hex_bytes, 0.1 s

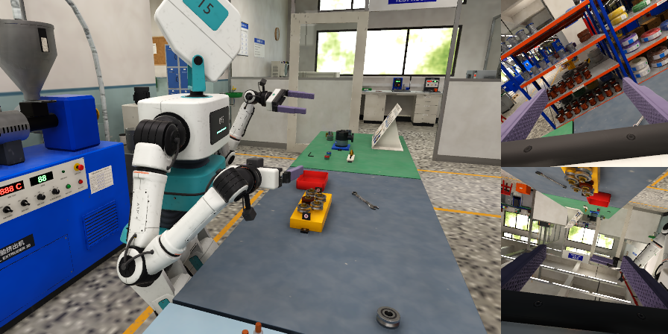R 76 270 908, 46 12 88, -89 6 46, 128. L 244 135 1431, 92 7 -39, -38 37 -85, 128. Base. Camera 497, 0 28 96, 100 0 0

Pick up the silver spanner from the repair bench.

7FA80781F7E08258080007F180781E7EF7FF7EF000800800800
